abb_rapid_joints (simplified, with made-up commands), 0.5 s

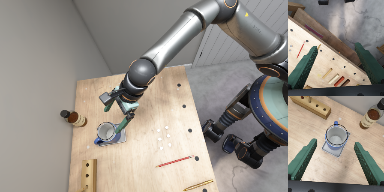R joints -23 125 9 75 -66 46 19, 548 -570 203, 58 -22 -79, -35 -94 0, 80. L joints 157 -5 -122 59 -17 104 -128, 347 -21 377, 0 0 -100, 0 100 0, 80. Torso joints 308. Camera 550 -378 689, -26 -30 -92, -62 78 -8
T_ROB_R: MoveAbsJ [-22.9,125.3,9.1,75.4,-65.8,46.2,18.6], v10, fine, tool0;
T_ROB_R: g_MoveTo 79.7;
T_ROB_L: MoveAbsJ [157.0,-4.9,-122.4,58.8,-17.2,103.8,-128.1], v10, fine, tool0;
T_ROB_L: g_MoveTo 80.0;
Set_torso [307.5];

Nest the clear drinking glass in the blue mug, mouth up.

Stop;
